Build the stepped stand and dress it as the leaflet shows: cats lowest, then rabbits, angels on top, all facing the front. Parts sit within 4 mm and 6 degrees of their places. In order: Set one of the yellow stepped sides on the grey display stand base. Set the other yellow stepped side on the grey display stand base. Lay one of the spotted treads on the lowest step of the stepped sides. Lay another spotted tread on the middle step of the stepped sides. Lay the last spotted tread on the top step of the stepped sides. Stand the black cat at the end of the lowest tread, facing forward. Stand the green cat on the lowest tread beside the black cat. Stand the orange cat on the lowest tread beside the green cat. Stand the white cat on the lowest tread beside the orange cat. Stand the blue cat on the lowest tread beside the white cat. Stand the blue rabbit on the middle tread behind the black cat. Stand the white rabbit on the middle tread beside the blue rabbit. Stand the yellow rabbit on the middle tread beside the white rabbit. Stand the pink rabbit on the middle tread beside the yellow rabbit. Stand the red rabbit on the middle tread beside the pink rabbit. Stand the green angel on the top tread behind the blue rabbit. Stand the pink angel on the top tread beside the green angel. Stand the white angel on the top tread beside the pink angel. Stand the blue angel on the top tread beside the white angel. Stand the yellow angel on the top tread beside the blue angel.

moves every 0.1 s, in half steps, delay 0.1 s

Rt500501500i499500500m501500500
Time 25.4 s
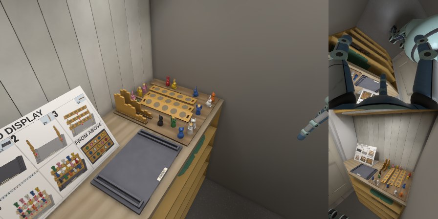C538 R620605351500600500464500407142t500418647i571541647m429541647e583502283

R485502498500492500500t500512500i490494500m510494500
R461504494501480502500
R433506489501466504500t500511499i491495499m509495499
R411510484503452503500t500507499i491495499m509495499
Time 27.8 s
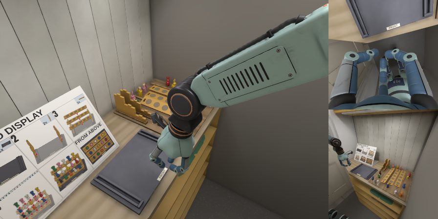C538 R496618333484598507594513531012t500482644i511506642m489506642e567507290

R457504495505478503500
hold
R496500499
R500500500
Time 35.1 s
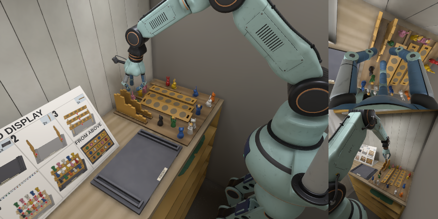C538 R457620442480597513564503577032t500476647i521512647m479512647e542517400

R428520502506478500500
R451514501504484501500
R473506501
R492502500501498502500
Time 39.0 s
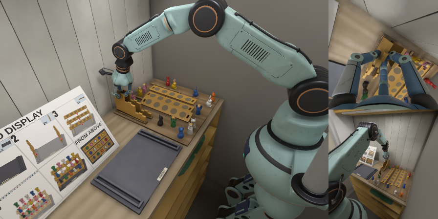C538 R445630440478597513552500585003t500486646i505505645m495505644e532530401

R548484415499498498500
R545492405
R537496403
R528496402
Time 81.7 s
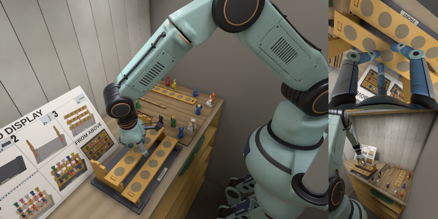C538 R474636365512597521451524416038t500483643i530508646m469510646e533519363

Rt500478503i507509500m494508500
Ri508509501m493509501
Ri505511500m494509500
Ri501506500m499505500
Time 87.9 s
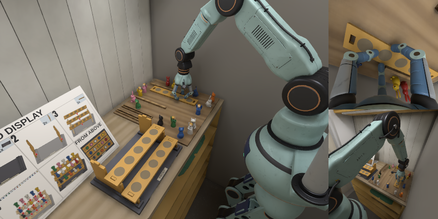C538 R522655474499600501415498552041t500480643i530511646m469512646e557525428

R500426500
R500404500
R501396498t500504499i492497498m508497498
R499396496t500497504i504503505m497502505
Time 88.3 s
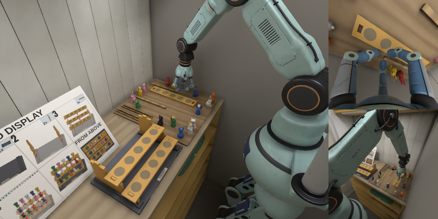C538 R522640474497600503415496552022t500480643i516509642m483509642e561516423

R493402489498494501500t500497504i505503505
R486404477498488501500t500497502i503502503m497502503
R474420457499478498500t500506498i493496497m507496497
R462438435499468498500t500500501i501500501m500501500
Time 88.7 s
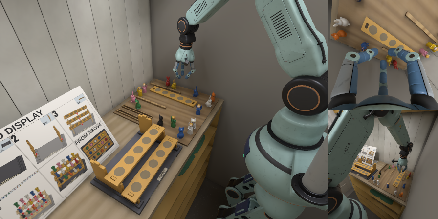C538 R520616471497600502412496547027t500478646i518511646m481511646e567503411

R452464422499460498500t500499501m498501501
R449488416499456498500
R445502411498454499500m498501501
R445506411498454499500
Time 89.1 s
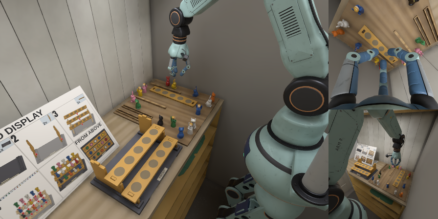C538 R510610453498600502402498518027t500479647i519510647m481511646e565500402

R446508413498454501500
R448510412498454501500
R448510412498456501500
R446508413498456501500
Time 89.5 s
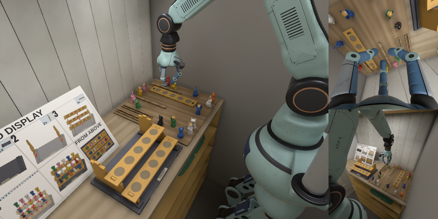C538 R499611436498600500401498487027t500478647i519511647m481511647e562500397

R445508411498454501500
R448510412498454501500
R448510412498456501500
R445508411498456501500
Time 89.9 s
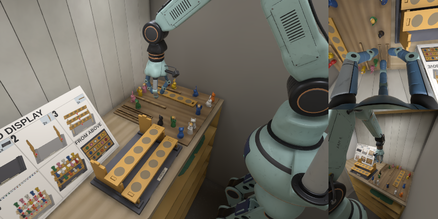C538 R487613417498600499411498454027t500478647i519511647m481511647e556502391

R445508411499454502500
R446510413499454502500
R448508414498456501500
R451510418498458501500
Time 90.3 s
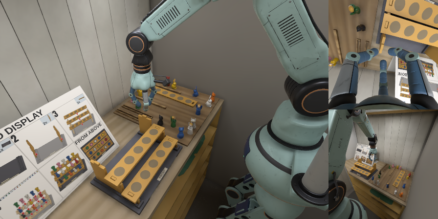C538 R475615398498600498431498427027t500478647i519511647m481511647e549505384

R464520441499470502500
R479528468499484502500
R493520487500492500500
R499508496500498500500
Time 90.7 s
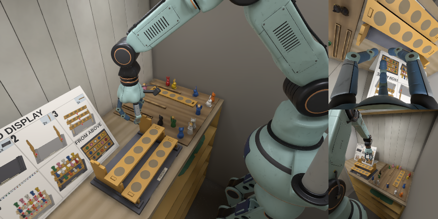C538 R467620384499600497451497413027t500478647i519511647m481511647e542510379

hold
R501500502
hold
hold
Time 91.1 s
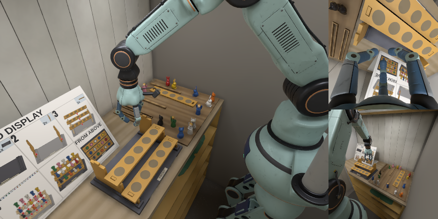C538 R467620384499600497451497413027t500478647i519511647m481511647e542510379

R506490515500508500500
R517482533499518498500t500494500i505503500m495503500
R531496562498530494500t500482500i515509500m485509500
R539516587498542492500t500482500i516509500m484509500
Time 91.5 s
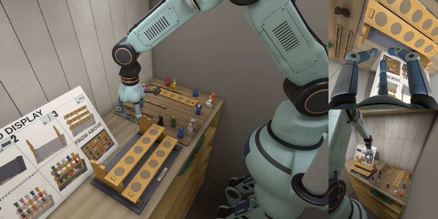C538 R469618388499600497445497416029t500477647i520511647m481511647e543509380

R544526596498548492500t500487500
R544526598498550492500
R544524596500548492500
R546526597502548491500
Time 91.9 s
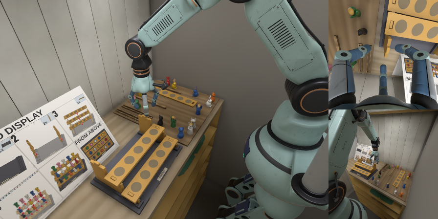C538 R478623407503600495420499440064t500460647i535520647m465520647e545510390

R546528597502548491500
R544526596502548491500
R544524596504548491500
R544526596504548491500
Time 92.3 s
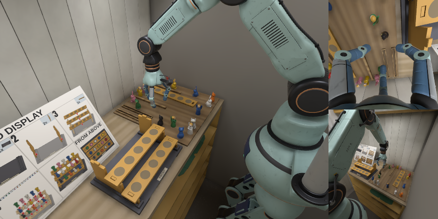C538 R489628429507599493404505472066t500459647i536520647m465520647e546513401

R544526598504548491500
R546526597503548489500
R546526597506548490500
R544526598506548490500
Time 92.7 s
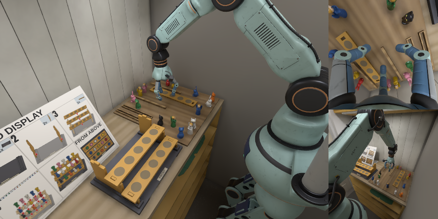C538 R499634450512599491401513508066t500459647i536520647m465520647e547519412

R544526596506548490500
R543526592506546490500
R534520576506536492500
R524514554504526493500
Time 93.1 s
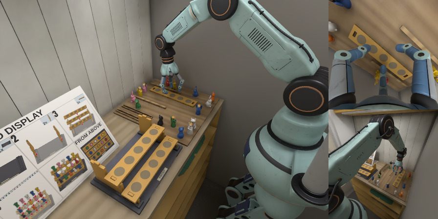C538 R509639470516598490412519543066t500459647i536520647m465520647e549529425

R513508527503514497500
hold
R500498500502500499500
hold
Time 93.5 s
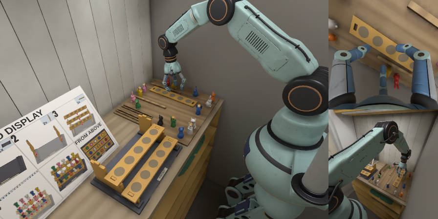C538 R512642478517598490419520554066t500459647i536520647m465520647e550533429

hold
R498516501
R498534501499500502500
R500548500
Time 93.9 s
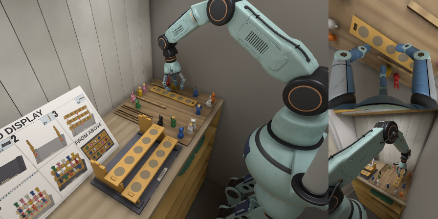C538 R512644478518598490418520554066t500459647i536520647m465520647e549535430

R501552502
R500542500
R500528500t500506500i494497500m505497500
R500516500t500513500i489494500m510494500
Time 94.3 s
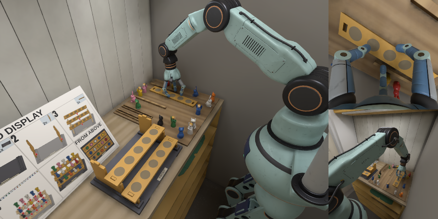C538 R512653478517598489418520554065t500459647i536520647m465520647e548540432

Rt500513500i489494500m510494500
Rt500513500i489494500m511494500
Rt500506499i497500499m501501499
Rt500501500i495500499m504500499
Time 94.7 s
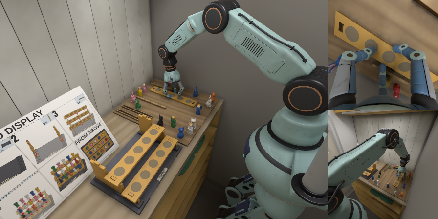C538 R512654478517598489418520554048t500473647i530515648m469516648e548540432

Rt500502499i491498497m509498497
R500502500t500506497i486494495m514494496
Rt500510496i482492493m519492494
hold
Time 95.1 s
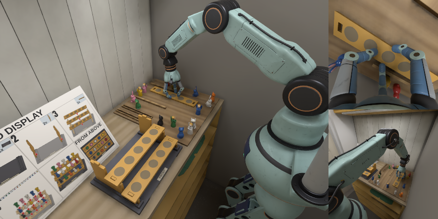C538 R512655478517598489418520554041t500481644i530512647m469513647e548541432

hold
Rt500501500
Ri481496494
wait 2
R500476500
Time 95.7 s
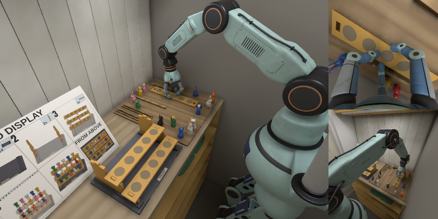C538 R512655478517598489418520554037t500485643i530510647m469511647e548541432

R500448500
R500418500
R501398498
R501390498
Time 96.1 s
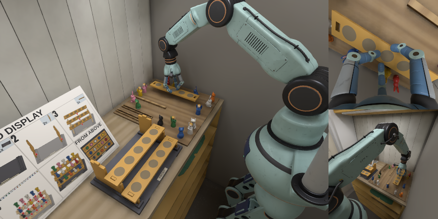C538 R512639478516598490418520554037t500485643i530510647m469511647e551531428

R498388494
R491394482498492501500
R482402463499484502500
R472424439501472502500
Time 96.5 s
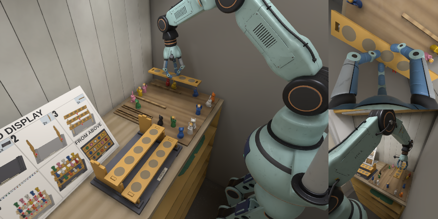C538 R510616474516598490415519549037t500485643i530510647m469511647e555519421

R462448417501464504500
R456476404499458504500
R453494401499456504500
R453504401501456502500
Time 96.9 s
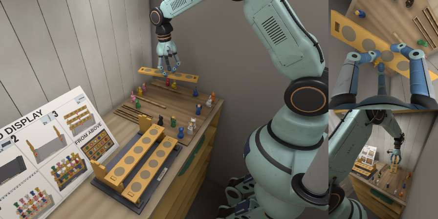C538 R501609454515599496404516522037t500485643i530510647m469511647e554510408

R453508401501456502500
R451508399499454504500
R453508401501454502500
R453508399501456502500
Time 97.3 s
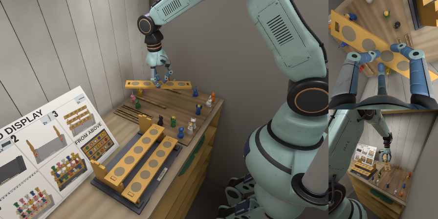C538 R491610435514599501401514492037t500485643i530510647m469511647e552508400

R453506401501456502500
R453506401500456500500
R453508401500456500500
R453508401502456499500
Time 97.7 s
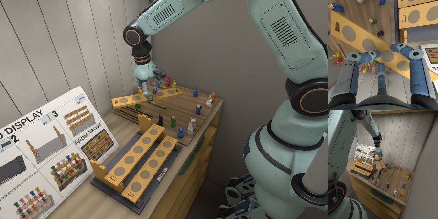C538 R480612411512599507411514456037t500485643i530510647m469511647e546508387

R453508399501454498500
R453508399501454498500
R451508399501456498500
R453508401501456498500
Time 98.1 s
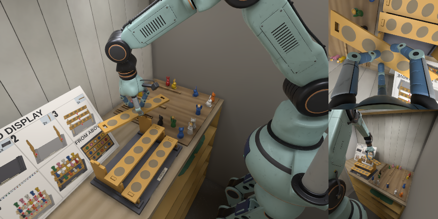C538 R470614392511599513429517432037t500485643i530510647m469511647e541511379

R455510406503458497500
R468518432501470498500
R481528460499482498500
R492520484
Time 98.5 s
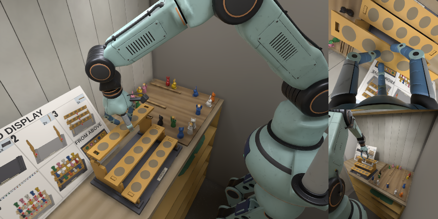C538 R462617374510598517450520416037t500485643i530510647m469511647e535517369

hold
hold
R502500501500500500500
hold
hold
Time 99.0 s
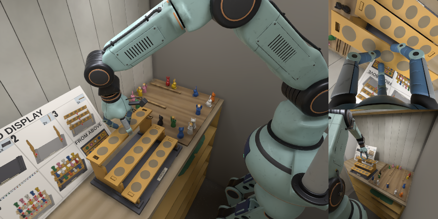C538 R461619373510598517451520415037t500485643i530510647m469511647e533518368

R500498500
hold
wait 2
R496510501
R492520502501502502500
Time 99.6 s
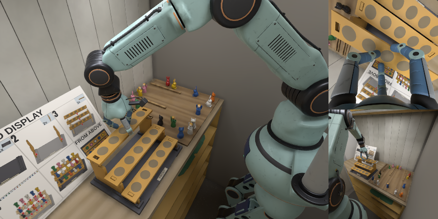C538 R461620373510598517451520415037t500485643i530510647m469511647e533519368

R492524500
R496520499
R498516501498500501500
R500512500
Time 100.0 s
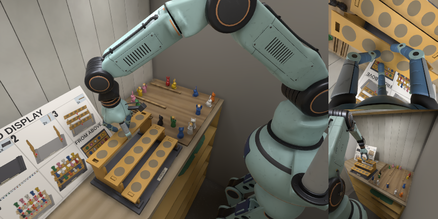C538 R460624373509598517450519415037t500485643i530510647m469511647e531521368

R500512500
R500512500
hold
R500502500
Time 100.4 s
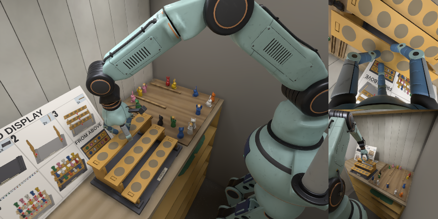C538 R460626373509598516450519415037t500485643i530509647m469511647e531522368

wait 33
Rt500498500i483497495m517497495
Rt500490502i491502497m509502497
Rt500479503i501508499m500507499
Rt500477503i506510500m496509500
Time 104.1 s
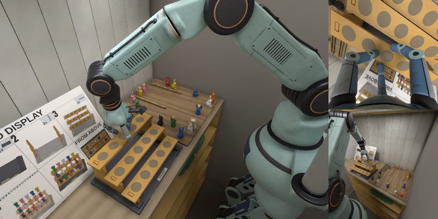C538 R460627373509598516450519415041t500479644i530510646m469511646e531522368

Ri507509501m494508501
Ri507509501m494508501
Ri503504500
Ri500501500m500501500
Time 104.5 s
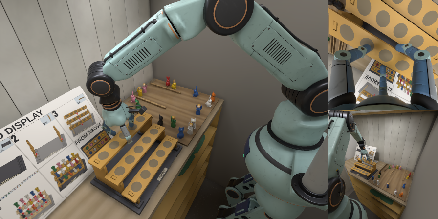C538 R460627373509598516450519415068t500459646i537521647m463522647e531522368

R502490501
R503468503
R516462523499502502500t500510500i491495500m509494500
R540480556495506505500t500512500i489494500m511494500
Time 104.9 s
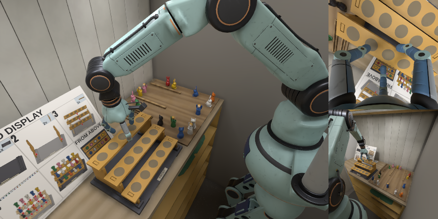C538 R460622374509598516450518415067t500459646i536521647m464521647e532521369

R559498584491508506500t500512500i489494500m511494500
R566504592491510504500t500510500i489494500m511494500
R566504592491510504500t500504499i495497498m505497498
R564506593491510504500t500503500i497498500m503498500
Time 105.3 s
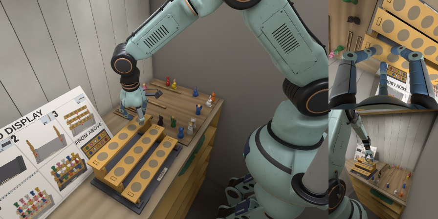C538 R475622394505599509443510418035t500475646i522513647m478513647e543509380

R563508591491508504500t500503500i496498499m504497499
R565510590491508504500t500507498i492495497m508495497
R560524586493508504500t500501500i498499500m502499500
R550552572495508503500t500504498i494497498m506497498
